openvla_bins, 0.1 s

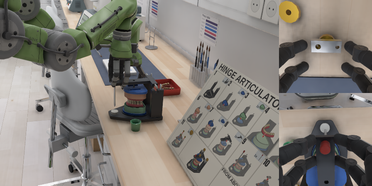R -75 -40 1087, -11 91 39, -26 -40 88, 21, tips 18 -19 145, 18 18 145, -18 19 145, -18 -19 145. L -41 -38 1367, -4 91 40, -96 8 -26, 52, tips 18 34 146, 18 -34 147, -18 -34 146, -18 33 147. Base. Camera 1396, 4 -91 -41

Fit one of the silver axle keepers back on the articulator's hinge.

128 130 129 128 128 128 13 128 128 128 128 128 128 128 128 128 128 128 128 128 128 128 128 128 128 106 128 128 128 128 128 128 128 128 128 128 128 128 128 128 128
